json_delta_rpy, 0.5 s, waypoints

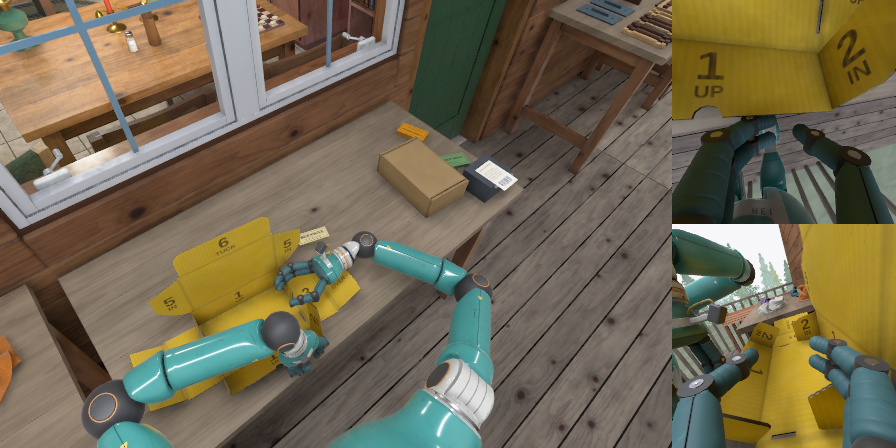R 514 -127 105, 5 100 -7, 97 -7 -24, 55, tips 0 -37 145, 12 35 146, -12 36 147. L 363 -85 52, -3 -25 -97, -8 -96 25, 17, tips 0 18 145, 12 -16 146, -12 -16 146. Base. Camera 74 113 1006, 47 -40 -79, -61 -79 4

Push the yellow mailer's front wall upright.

{"right": {"position": {"x": -1.2, "y": -0.5, "z": -9.0}, "rotation": {"roll": 0.3, "pitch": 2.2, "yaw": 0.0}, "grip": 0.45, "thumb": {"thumb_x": 0.0, "thumb_y": 0.0, "thumb_z": -0.6}, "index": {"index_x": 0.0, "index_y": 0.5, "index_z": 0.4}, "middle": {"middle_x": 0.0, "middle_y": 2.3, "middle_z": -0.9}}, "left": {"position": {"x": 47.5, "y": -4.0, "z": 20.0}, "grip": 0.15, "thumb": {"thumb_x": 0.0, "thumb_y": 0.8, "thumb_z": 0.8}, "index": {"index_x": 0.0, "index_y": -1.4, "index_z": 0.9}, "middle": {"middle_x": 0.0, "middle_y": -2.1, "middle_z": 0.9}}, "base": {"forward": 0.1, "left": 0.0, "turn_left": 0.0}}
